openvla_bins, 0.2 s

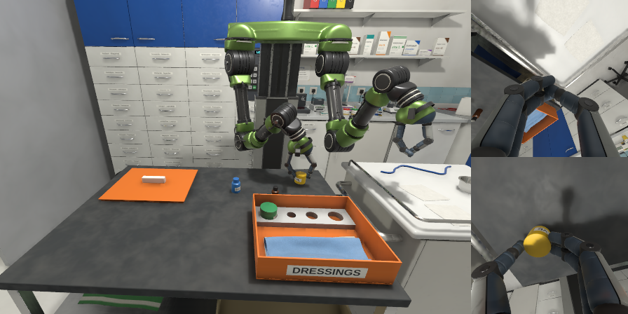R 241 64 838, -1 92 39, -96 -12 26, 35, tips 0 -46 146, 12 7 144, -12 6 144. L 534 -14 648, 2 98 18, 62 13 -77, 0, tips 0 0 140, 12 0 144, -12 4 142. Base. Camera 1318, 1 -92 -39

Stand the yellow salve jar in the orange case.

129 109 118 126 126 126 39 128 131 128 128 125 127 128 125 126 128 128 128 128 128 128 0 128 128 128 128 128 128 128 128 128 128 128 128
